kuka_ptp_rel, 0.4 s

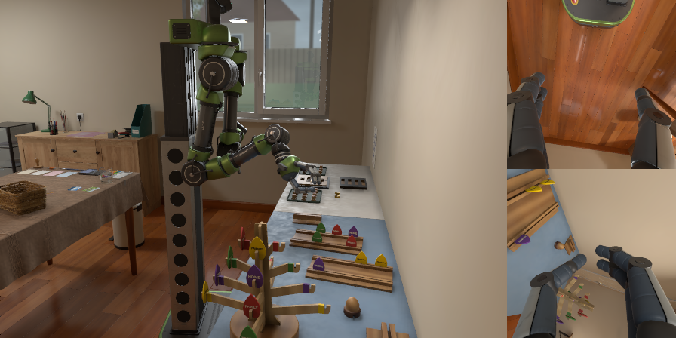R joints 11 -21 142 -27 -99 18, 407 -414 1055, 65 -70 -31, 39 -5 92, 13, tips 0 -16 145, 12 14 146, -12 14 146. L joints 88 -27 133 -41 -103 -99, 16 422 887, 0 0 -100, -100 0 0, 126, tips 0 75 145, 12 -74 147, -12 -74 147. Torso joints 665. Base. Camera 273 -1616 1404, -5 97 -24, 100 5 0

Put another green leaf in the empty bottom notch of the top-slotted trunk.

R: PTP_REL {A1 -10.00, A2 -1.11, A3 -2.21, A4 -7.62, A5 -1.07, A6 -17.06}
